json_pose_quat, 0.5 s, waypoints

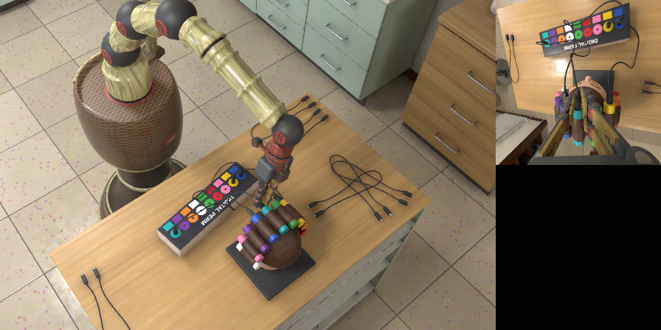R 718 -171 1116, -7 -26 -96, 24 93 -27, 12. Base. Camera 1103 -831 2437, -30 46 -83, 82 58 2
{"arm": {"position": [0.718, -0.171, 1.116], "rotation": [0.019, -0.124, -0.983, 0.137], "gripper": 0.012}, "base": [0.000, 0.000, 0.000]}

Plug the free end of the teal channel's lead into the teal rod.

{"arm": {"position": [0.720, -0.171, 1.116], "gripper": 0.027}}
